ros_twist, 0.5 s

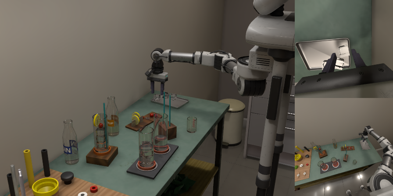R 816 -239 903, 0 1 -100, 100 1 0, 48. Base. Camera -78 1536 1701, 44 -81 -39, -88 -47 -1

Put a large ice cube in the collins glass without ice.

twist: {linear: {x: 0.000, y: 0.001, z: -0.039}, angular: {x: 0.00, y: 0.00, z: 0.00}}
gripper: {position: 0.048}
cmd_vel: {linear: {x: 0.000, y: 0.000}, angular: {z: 0.000}}
